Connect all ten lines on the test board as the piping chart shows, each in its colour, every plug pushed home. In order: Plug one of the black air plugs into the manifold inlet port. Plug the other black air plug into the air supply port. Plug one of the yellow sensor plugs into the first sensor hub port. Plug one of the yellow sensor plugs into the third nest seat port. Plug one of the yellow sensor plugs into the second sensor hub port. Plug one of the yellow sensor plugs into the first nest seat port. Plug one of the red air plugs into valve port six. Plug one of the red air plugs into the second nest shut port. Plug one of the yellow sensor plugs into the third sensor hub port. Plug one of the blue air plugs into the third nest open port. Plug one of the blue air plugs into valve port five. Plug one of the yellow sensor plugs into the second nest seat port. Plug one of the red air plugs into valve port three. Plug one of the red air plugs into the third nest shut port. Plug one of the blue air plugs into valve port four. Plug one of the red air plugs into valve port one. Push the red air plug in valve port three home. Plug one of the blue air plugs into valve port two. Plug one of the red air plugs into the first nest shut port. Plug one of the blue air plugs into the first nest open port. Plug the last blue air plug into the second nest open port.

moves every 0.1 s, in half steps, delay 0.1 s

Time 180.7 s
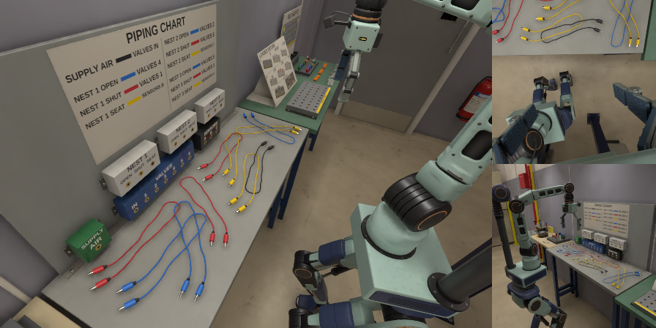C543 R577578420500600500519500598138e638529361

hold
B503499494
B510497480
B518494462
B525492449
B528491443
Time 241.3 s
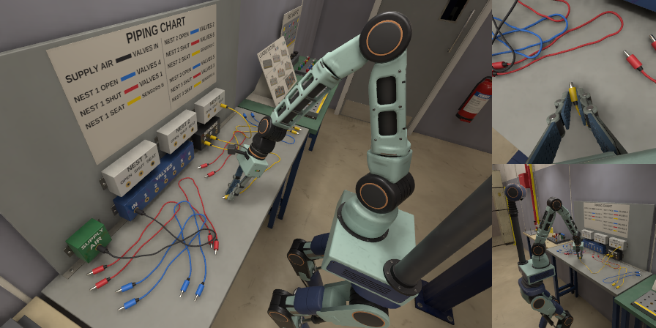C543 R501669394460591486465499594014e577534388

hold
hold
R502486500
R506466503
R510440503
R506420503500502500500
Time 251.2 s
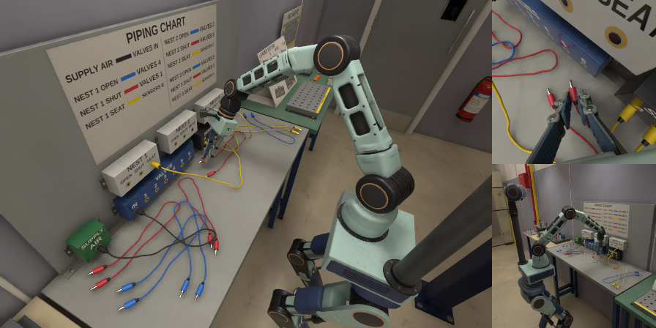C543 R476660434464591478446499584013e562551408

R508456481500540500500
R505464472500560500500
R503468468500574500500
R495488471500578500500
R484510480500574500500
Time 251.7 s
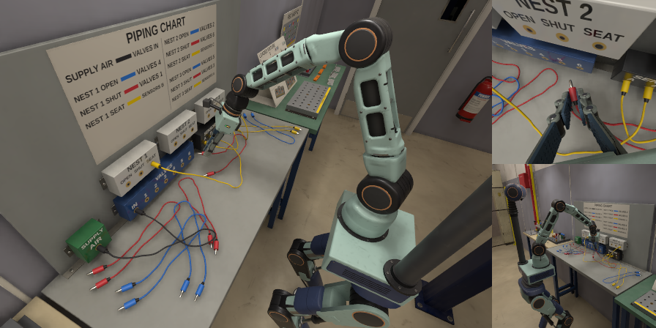C543 R478649427457590498495499600013e569538391

R479528490500562500500
R480534498500546500500
R482534504500530500500
R485528507500518500500
R490522503500510500500
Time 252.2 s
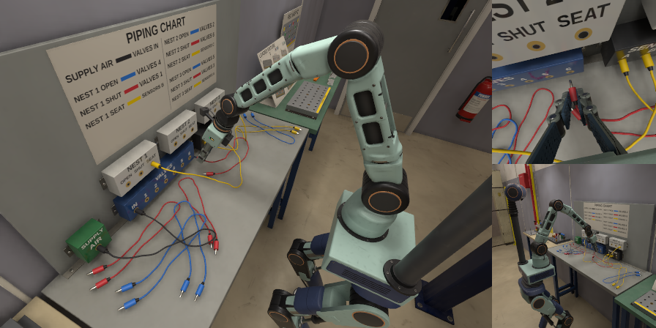C543 R472656426460590517539500592013e559538378

R492518501
R496510502
hold
R500500500
hold
hold
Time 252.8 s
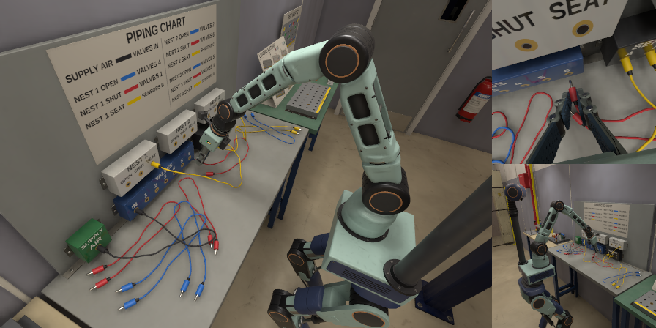C543 R471660426461590518542500591013e556541378

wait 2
R496500504
R489500507500502500500
R489500507
R489500505
R489500505
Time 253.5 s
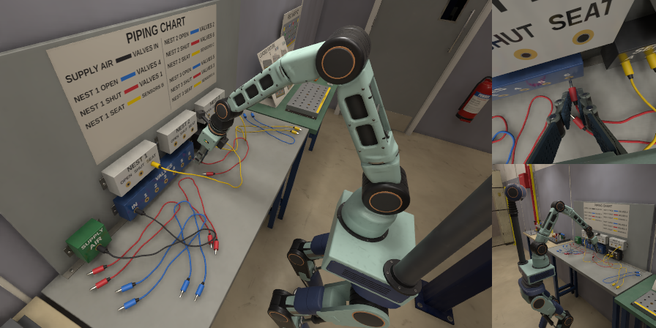C543 R469660427461590518543500590013e554541378

R489500505
R490500503
R487498505
R483498508
R479498510
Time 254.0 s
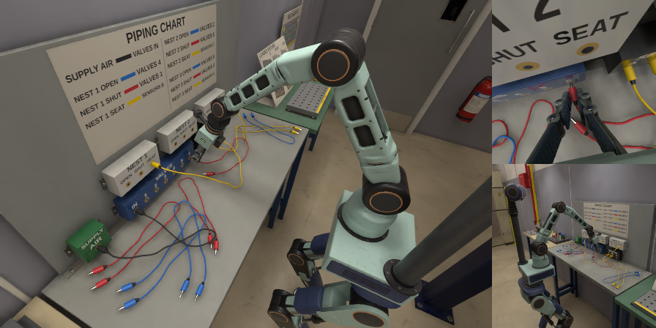C543 R467660428462591518543500590013e552543379

R477498510
R475498512
R475500512
R479498510
hold
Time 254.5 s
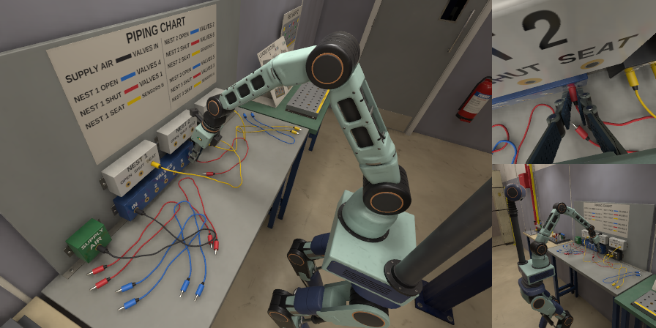C543 R464660430463591517543500590013e550545379

R481498510
R489498505
R498498502
R504498498
R506498499
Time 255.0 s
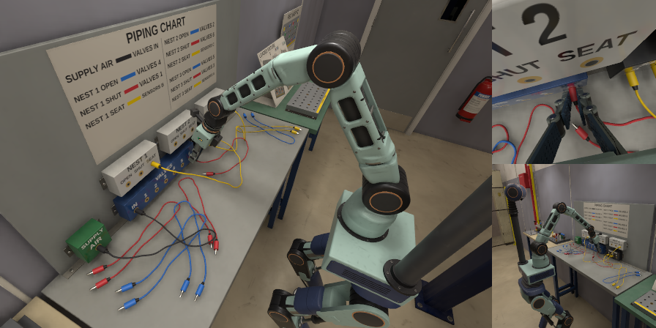C543 R464660429461590518543500590013e550544379

R506498499
hold
hold
R506498499500500500512
hold
hold
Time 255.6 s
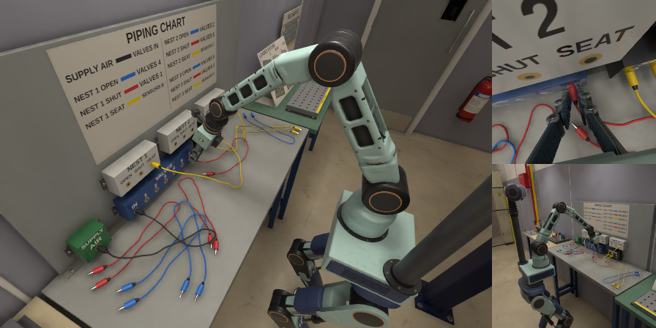C543 R465660429461590519543500591019e551544379

hold
R504494498
R511478495
R519458490500496500500
R527442487500490500500
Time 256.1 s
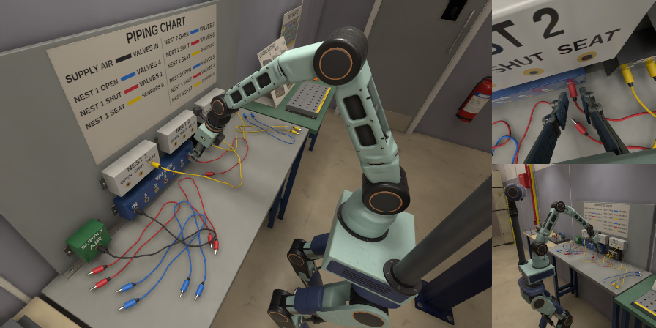C543 R466656429460590518542500591025e553542378

R540446482500476498500
R552466477498458498500
R553494475498450500500
R544520480498452500500e531494531
R530534485500462498500
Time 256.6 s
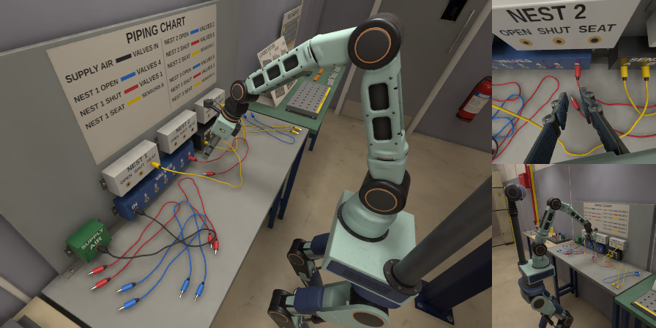C543 R479648423457590505511499599025e569534381

R517536492500474498500
R511532495498484500500
R506524499498492500500
R504516498500496500500
hold
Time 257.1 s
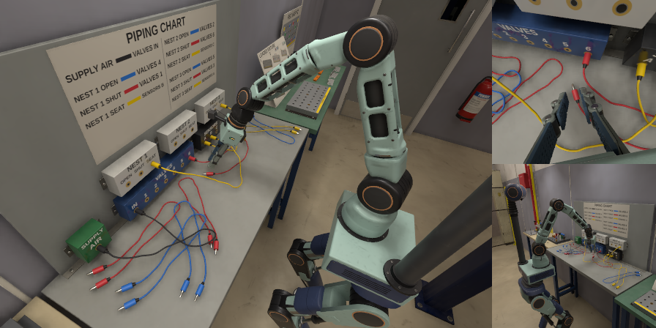C543 R482656421457590497493500600025e569536387

hold
hold
R498518502500496500500
R498538502500492500500
R498544502
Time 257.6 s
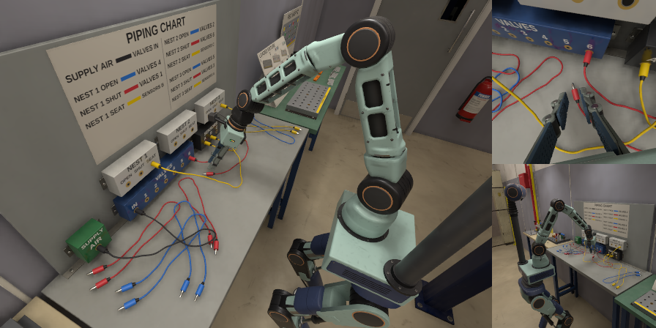C543 R482659421457590496490499600025e569537389

R498538500500496500500
R500532500
R500526500
R500516500
R500508500
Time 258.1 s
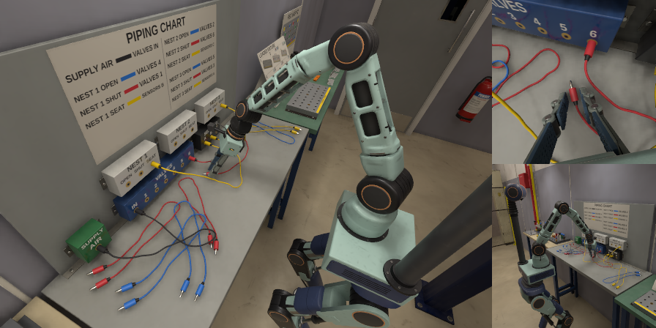C543 R482668421458590495487500599025e565541395

R500504500
hold
hold
R500500500500500500475
hold
hold
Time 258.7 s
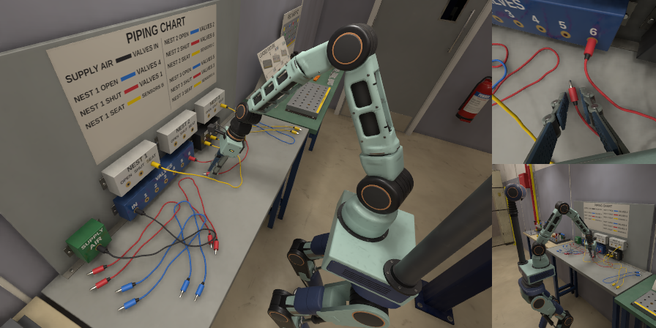C543 R482669421458590495488500599025e565542396

hold
hold
hold
hold
hold
R504484500
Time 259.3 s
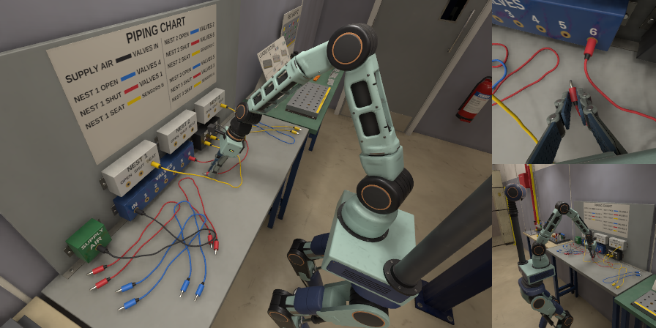C543 R482669421458590495488500599014e565542396

R508466501
R510440501
R508420501500502500500
R500410500498516500500
R488412497498530498500
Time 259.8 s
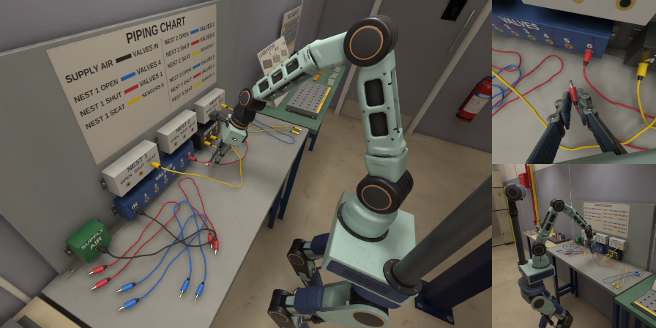C543 R484657421457590496488499599014e571536389

R472412495500544498500
R462418496500552498500
R458430498500550500500
R460452502500540500500
R463472505502528500500
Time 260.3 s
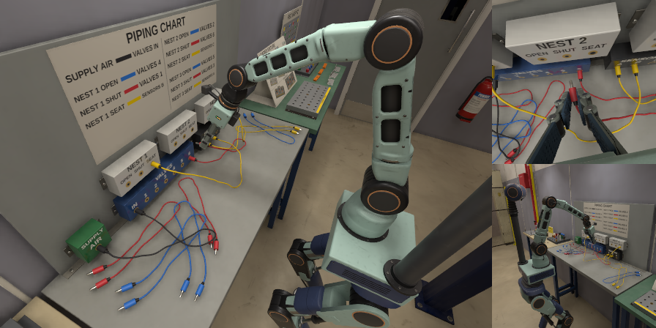C543 R477634421460591511527500596013e573531374

R467490507502518500500
R473500506500510502500
R481504506
hold
hold
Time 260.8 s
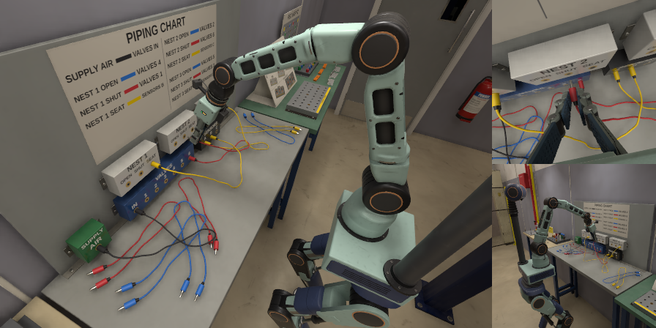C543 R469631422462591518542500591013e567533372

R500500500500502500500
hold
hold
R494502501500498500500
R490502503
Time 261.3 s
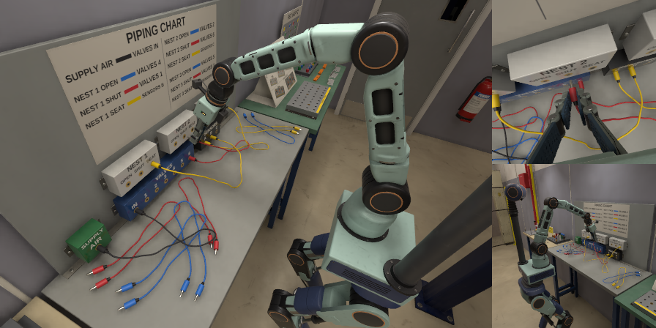C543 R469631422462591518543500590013e567533372

R489502505
R489500505
R489498505
R490500503
R489500505
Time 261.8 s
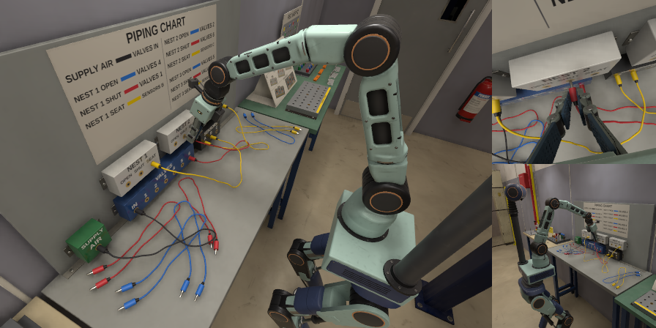C543 R465631424462591518542500591013e565535373

R487500505
R483500506
R479500510
R477500510
R473498510
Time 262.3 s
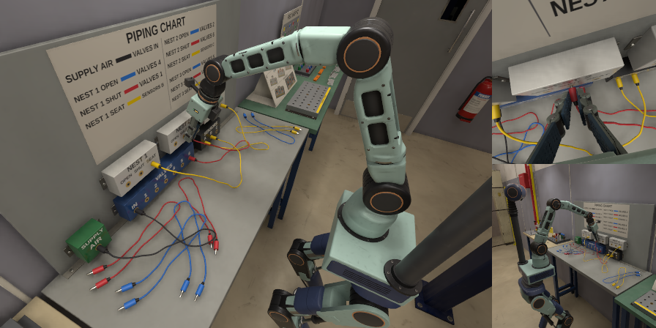C543 R463631425463591517542500591014e562536375

R473500512
R479498508
hold
hold
R487498505
R498498500
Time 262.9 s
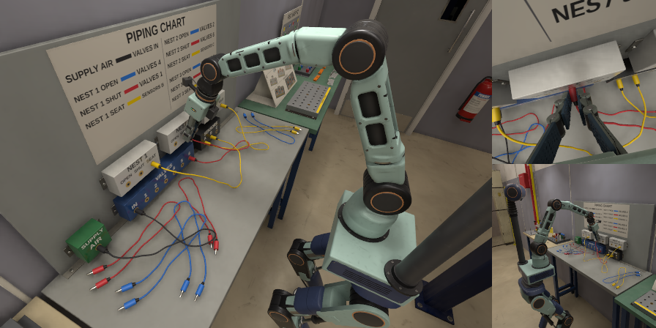C543 R462631425464592517542500591013e560538375

R502498498
R506498497
hold
hold
R506498497500500500511
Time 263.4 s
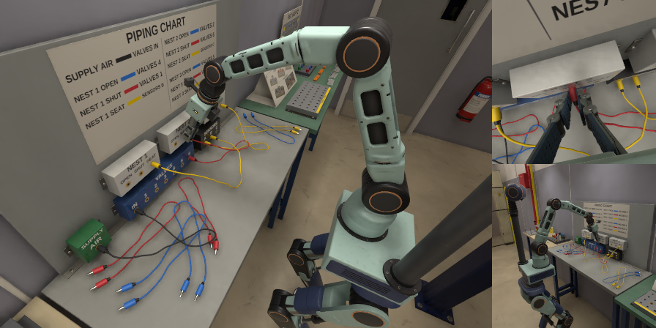C543 R462631425461590518542500591013e562536375

hold
hold
hold
R500500500
R506486497
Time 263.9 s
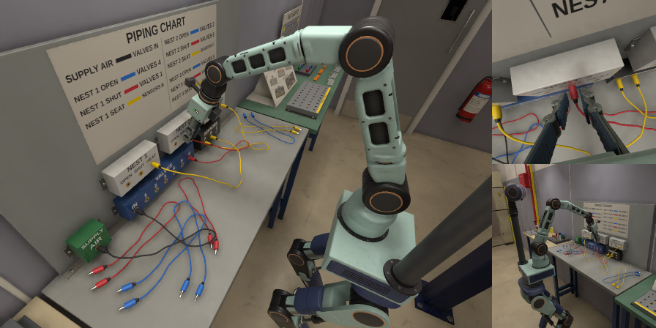C543 R463631425461590518542500591025e563536374

R517472494
R543462488
R566460484500504498500
R579466489500516500500
R582480502500530500500
